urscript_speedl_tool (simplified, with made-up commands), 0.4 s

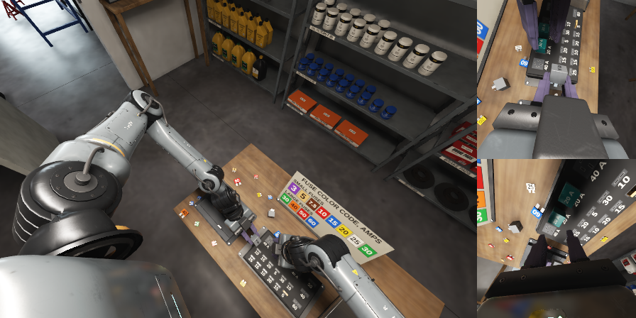R 141 781 61, -16 98 15, -14 13 -98, 40. L 52 784 99, 49 71 -51, -72 -1 -70, 27. Base. Camera 894, 0 88 48, 100 0 0

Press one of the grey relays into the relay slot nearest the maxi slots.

right: speedl(in_tool([-0.048, 0.000, -0.017, 0.13, -0.41, 1.68]), a=5)
right: rq_move(148)
left: speedl(in_tool([0.000, 0.000, 0.000, 0.00, 0.00, 0.00]), a=5)
left: rq_move(210)
set_base([0.000, 0.000, 0.000])
